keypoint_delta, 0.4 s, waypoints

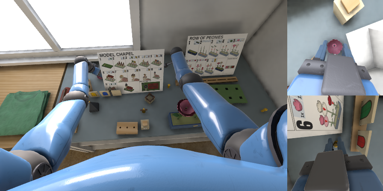R 284 750 631, 35 93 8, 25 -1 -97, 18. L -342 754 608, 15 93 32, 90 0 -43, 50. Base. Camera 792, 0 87 49, 100 0 0

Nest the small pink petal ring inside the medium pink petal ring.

R501482501503499485495499518 L500483500491500505509500496
